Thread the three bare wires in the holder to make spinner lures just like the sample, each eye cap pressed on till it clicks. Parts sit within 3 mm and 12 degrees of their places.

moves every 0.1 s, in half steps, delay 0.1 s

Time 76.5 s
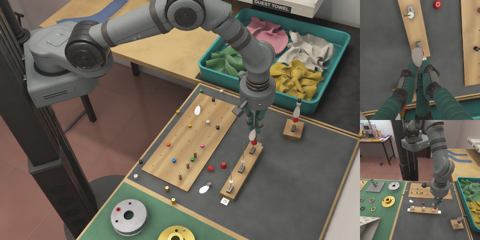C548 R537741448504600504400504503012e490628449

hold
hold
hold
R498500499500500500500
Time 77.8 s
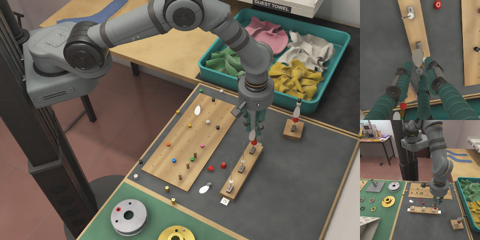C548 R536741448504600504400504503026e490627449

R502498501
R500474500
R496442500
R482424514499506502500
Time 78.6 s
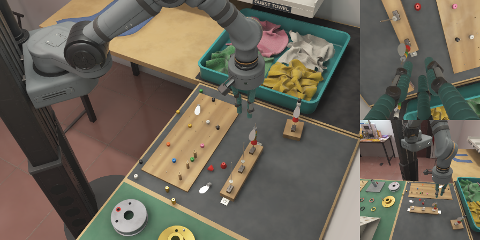C548 R526730458504600502403503525026e483614456

R426590570499568506500
R426588569500570504500
R431584569501570503500
R436582567501564503500
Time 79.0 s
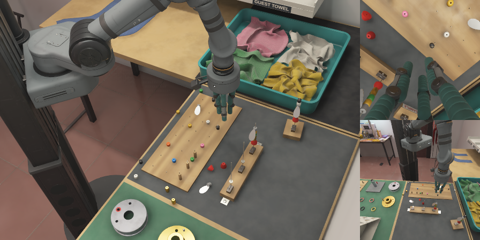C548 R510750473501600501428501570026e488621469

R441578562498554504500
R453564546499538502500
R471546528500520500500
R486526511500510500500
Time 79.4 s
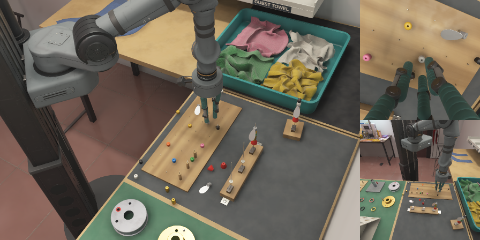C548 R500764483500600500451500587026e493631481

Re480512495
Re479504488
Re481502489
Re482502491
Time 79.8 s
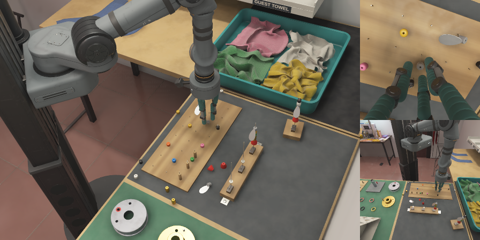C548 R500765484500600500453500588026e492633481

Re484502492
Re484502492
Re484502492
R501506498
R504518497
R504526497
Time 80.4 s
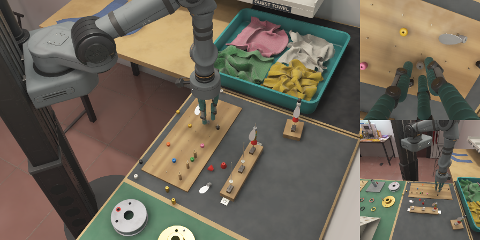C548 R500766483500600500453500588026e493634481

R503524499
R501516498
R500508500
R500502500
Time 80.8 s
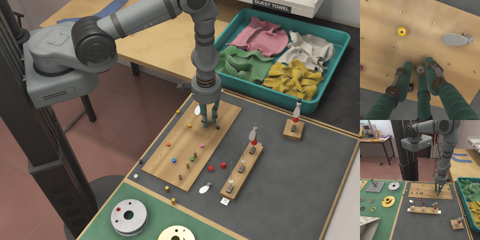C548 R501771483500600500453500588026e494638481

hold
hold
R500500500500500500481
hold
hold
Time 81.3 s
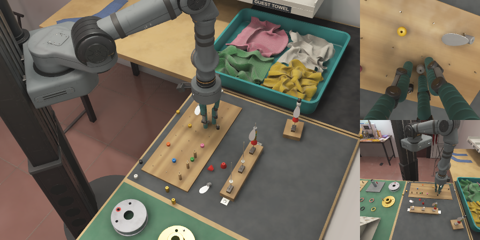C548 R501771483500600500453500588024e494638481

hold
hold
hold
hold
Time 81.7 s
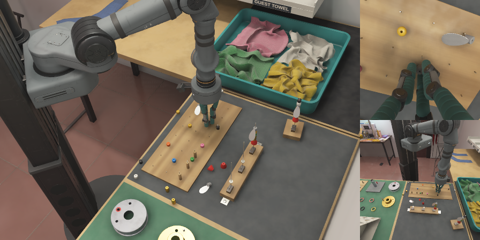C548 R501771483500600500453500588012e494638481

hold
R501490498
R501466498
R508438493
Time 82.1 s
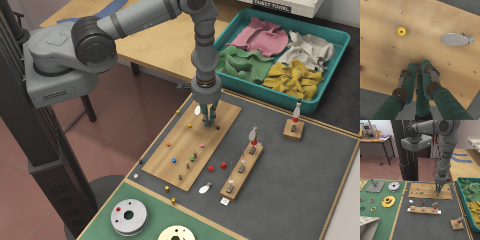C548 R501769483500600500453500588012e493635481

R523416480
R540410464
R553420446
R562430432
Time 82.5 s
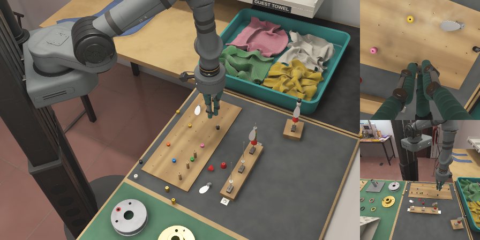C548 R507751478500600500453500588012e488620472

R566440428
R571446428
R577450429
R577454429
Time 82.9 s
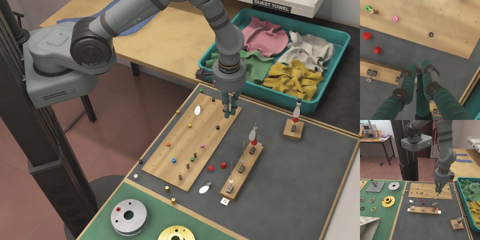C548 R522738463500600500453500588012e487617460

R569456431
R556466440
R540486459
R524502478
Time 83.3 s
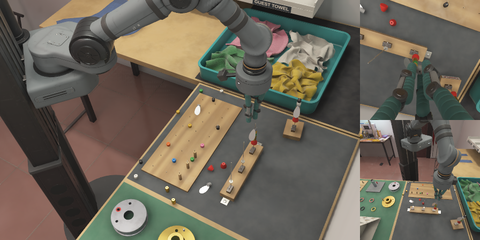C548 R535730449499600500453499588012e489621453

R512504490
hold
hold
hold
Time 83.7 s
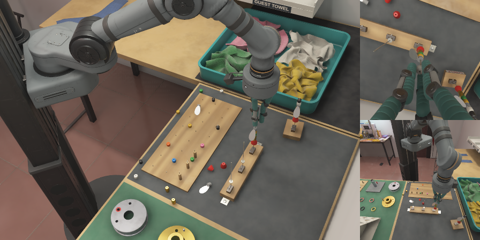C548 R537731447500600500453500588012e490622453

R499504502
R496508503
R496510503
R499510502
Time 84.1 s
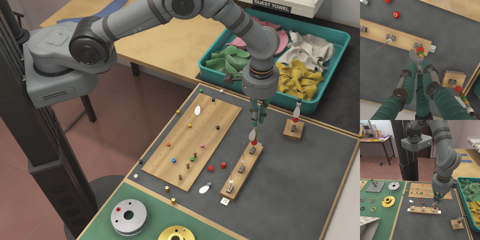C548 R537732448500600500453500588012e490622453

R499510502
R499510502
R499508502
hold
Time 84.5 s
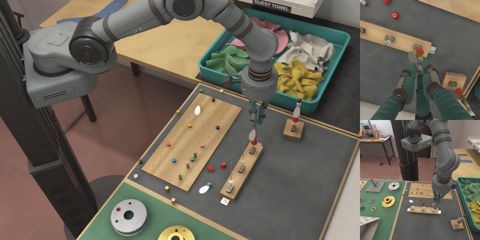C548 R537734448500600500453500588012e491623453

R500500500
hold
hold
R500508500
R500516500
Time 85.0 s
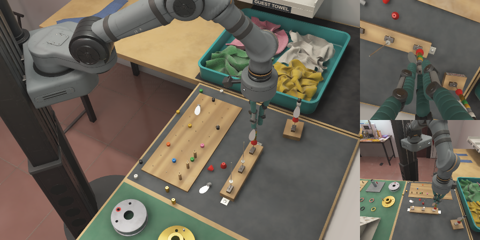C548 R537735448500600500453500588012e491624453

R500518500
R498514499
hold
hold
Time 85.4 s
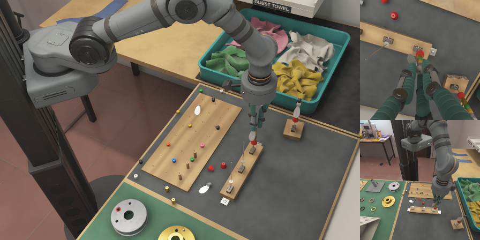C548 R536738448500600500453500588012e492625453

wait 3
R497500501
hold
hold
R497500501500500500515
R497500501500500500511
hold
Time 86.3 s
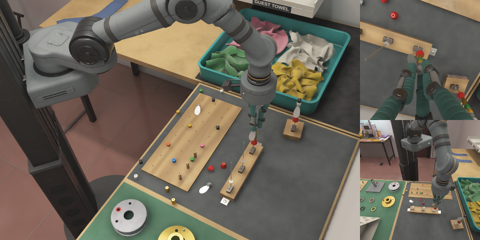C548 R536737448500600500453500588015e491625453

hold
R500490500
R499464502
R491448518
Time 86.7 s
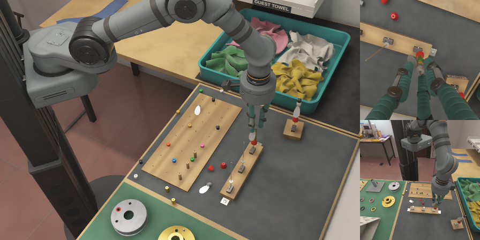C548 R536736448500600500453500588023e490622453

R475454550499506502500
R463482580499512502500
R460520596500518500500
R456550599502524501500
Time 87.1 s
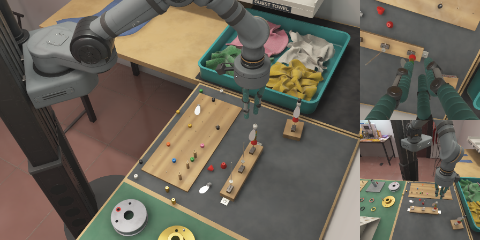C548 R530729460501600499458501591023e487615462

R455560596501526503500
R455560592499528502500
R453560595500528500500
R454562598503528499500
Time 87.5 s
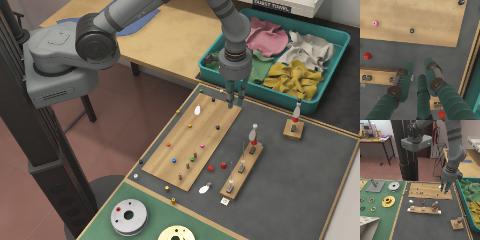C548 R520742481500600499477501597023e490619478

R461560594502528501500
R465558590500524500500
R466556588500520500500
R468554575501516498500
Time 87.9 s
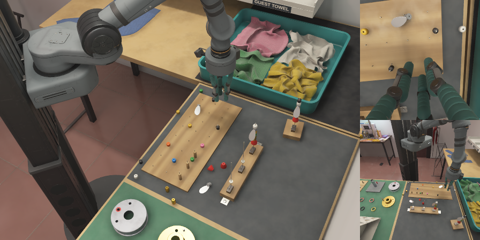C548 R512755501500600499496501600023e492627496

R478544549501510498500
R490530526
R497514510502502501500
hold
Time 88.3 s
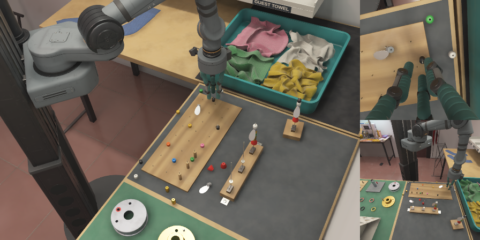C548 R508764511500600499503501600023e492633504

hold
R500516504
R501530507
R501530507
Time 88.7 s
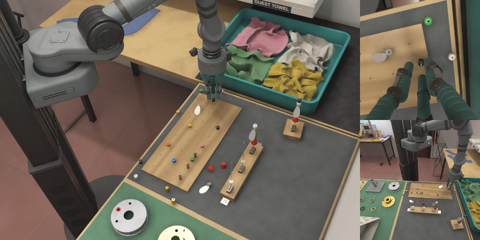C548 R507766511499600500503500600023e493636504

R501522503
R500512500
hold
hold
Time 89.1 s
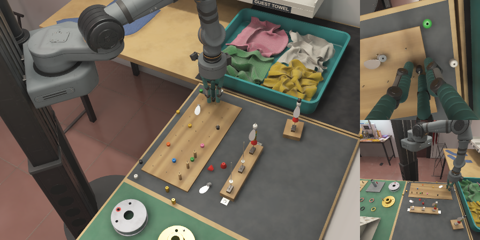C548 R507770512499600500503500600023e493639505

R500500500500500500477
hold
hold
hold
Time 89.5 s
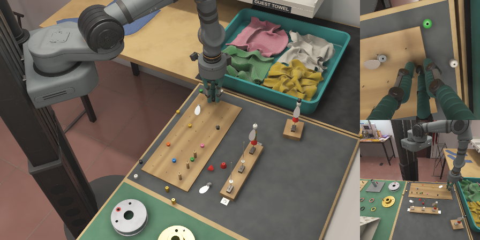C548 R507770512499600500503500600013e493639505

hold
hold
hold
hold
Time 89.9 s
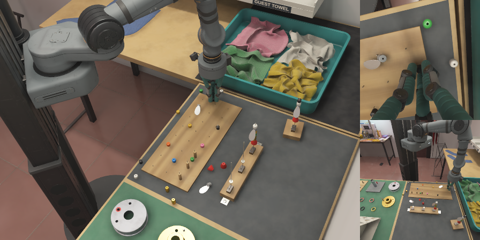C548 R507770512499600500503500600011e493639505

R501496498
R505474489500504500500
R513452473500510500500
R525438445500522500500
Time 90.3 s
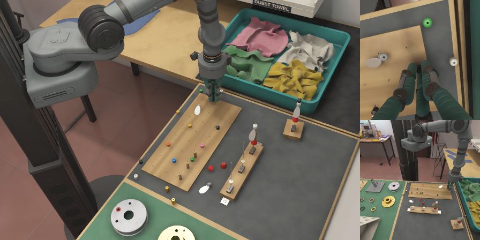C548 R508766510500600500505500600011e493634502

R534434421500534500500
R540436408500542500500
R540440404499546502500
R540440404499550502500
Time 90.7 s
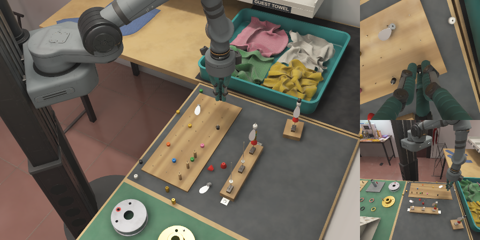C548 R516752493500600500531500595011e493623485

R542436405500554500500
R542438405500554500500
R543440403497554501500
R545442404497550501500
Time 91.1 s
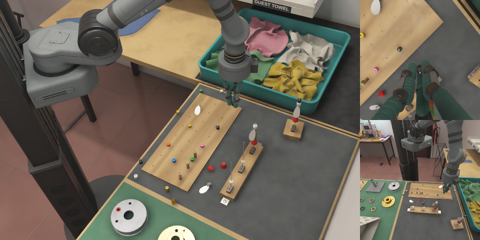C548 R525739473500600501565500576011e490617469

R547442405498546499500
R544450410498538499500
R540464419500530500500
R525496445500518500500
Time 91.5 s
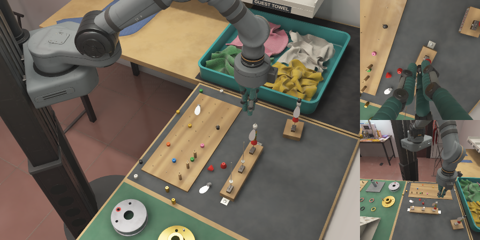C548 R535727453500600500586500551011e489617457

R510520474498508499500
R504520495
R501508503
hold
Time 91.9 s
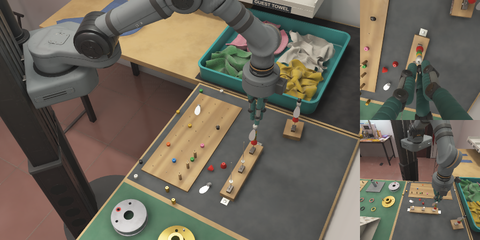C548 R537729447500600500589500545011e491620455

hold
hold
R499504502
R499510502
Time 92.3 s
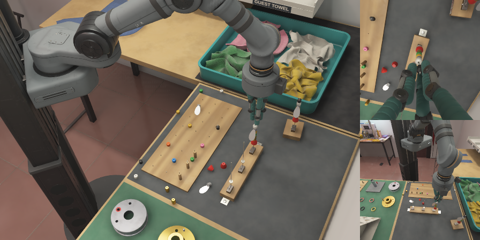C548 R537729447500600500589500545011e491620455

R499512502
R500512500
R498512499
R498512499
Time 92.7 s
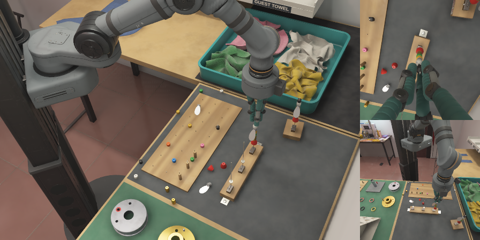C548 R537732448500600500589500546011e491621455

R498510499
hold
hold
hold
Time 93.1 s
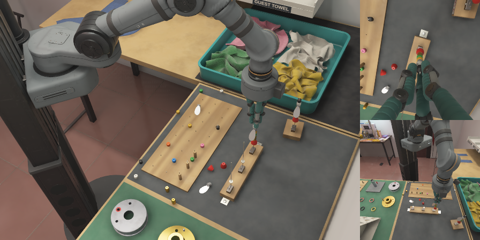C548 R537733448500600500589500546011e492622455

R500502500500534500500
R500504500500562500500
R500510500500546500500
R498516499
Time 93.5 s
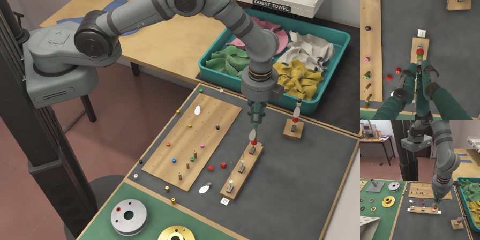C548 R537734448500600500598500520011e492622456

R498516499
hold
hold
R498512499
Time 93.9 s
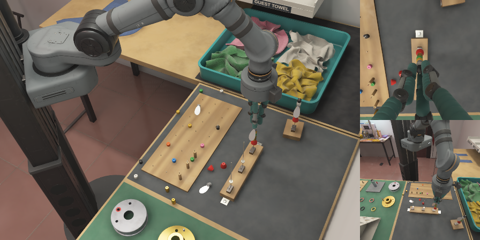C548 R537734448501600500599499517011e492622456

R498506499
R498504499
hold
hold
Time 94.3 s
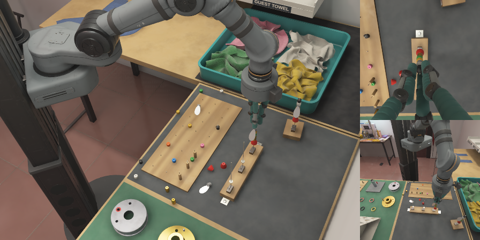C548 R537734448500600500599500517011e492622456

R500500500500500500500
hold
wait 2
R500500500500500500523
hold
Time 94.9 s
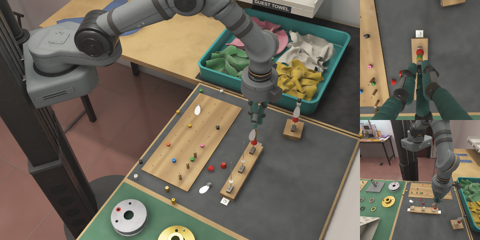C548 R537734448500600500599500517011e492622456

hold
hold
hold
hold
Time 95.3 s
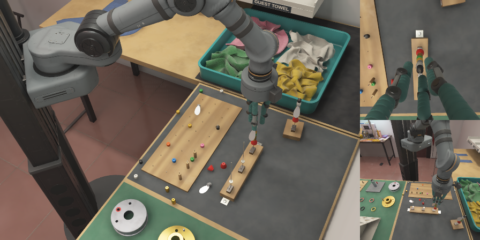C548 R537734448500600500599500517034e492622456

R498490499
R498462499
R487444494499492502500
R461450485499474502500
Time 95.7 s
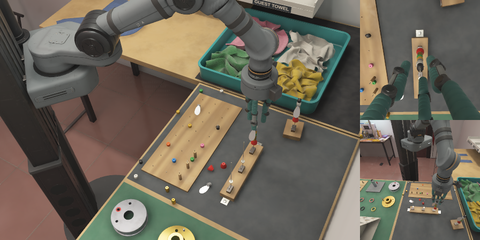C548 R537729447501600500598499517034e489617456

R441482475500450500500
R435534468500424500500
R438572467501406503500
R442582474501402503500
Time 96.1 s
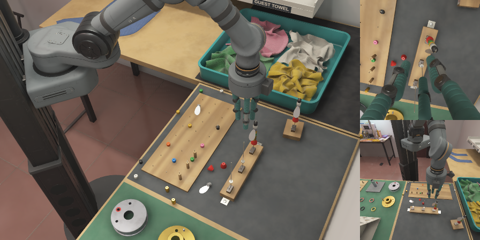C548 R524729442500600500581500558034e485613450

R446578478500400500500
R448580479500400500500
R458588482500406500500
R473598487500420500500
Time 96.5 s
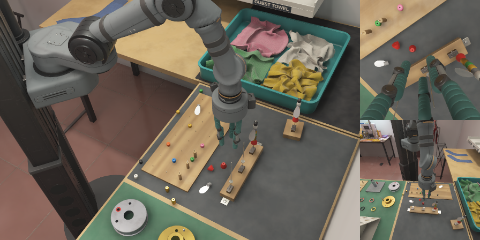C548 R513747437500600500520500598034e488623443

R485594495500442500500
R494572504500472500500
R499542506
R500518504
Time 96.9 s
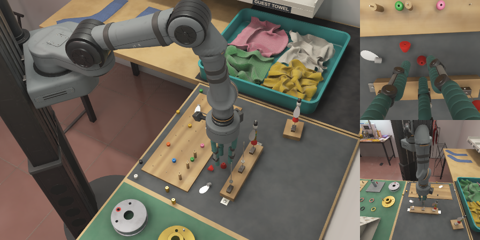C548 R510765436499600500485500599034e493636441

hold
R500500500500500500500
R500498500
hold
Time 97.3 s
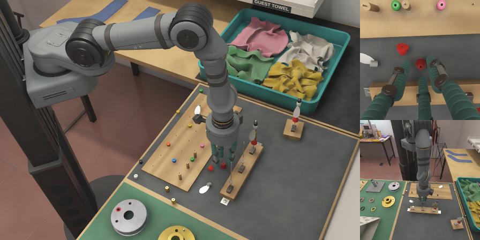C548 R510767436500600500486500599034e493636441

hold
R503516499
R505532498
R505532498
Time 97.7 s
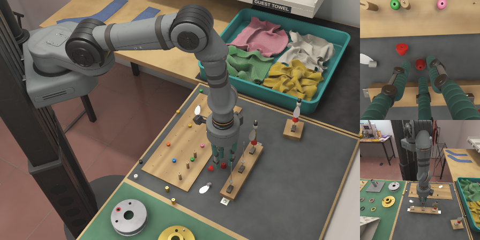C548 R510770436499600500486500599034e494640441

R504522497
R501510498
hold
hold
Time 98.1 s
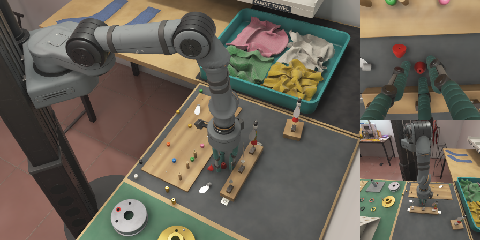C548 R511773436500600500486500599034e494642440

R500500500500500500477
hold
R500500500
hold
hold
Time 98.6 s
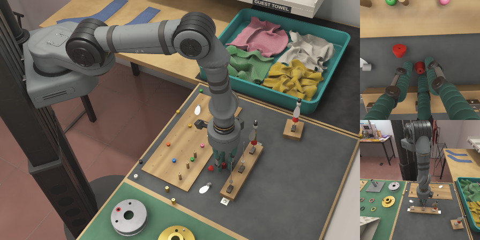C548 R511773436500600500486500599020e494642440

hold
hold
hold
R500496500
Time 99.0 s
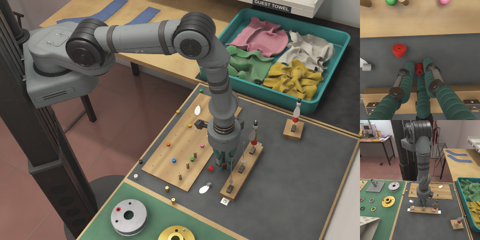C548 R511773436500600500486500599019e494642440

R501472498
R501444498
R501416498
R499398497
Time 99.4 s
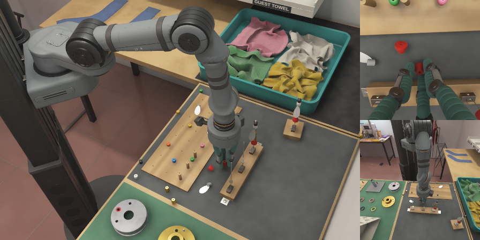C548 R511764436500600500486500599019e491632441

R499390497
R500390500
R512394497
R529400490
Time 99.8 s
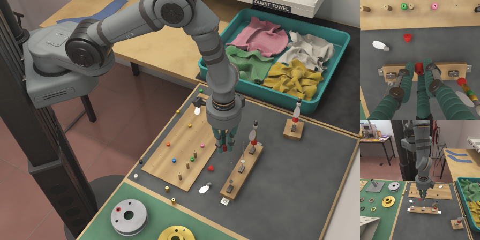C548 R512741435501600500485500599019e482613443

R551432478
R566468470
R557502474
R537518483
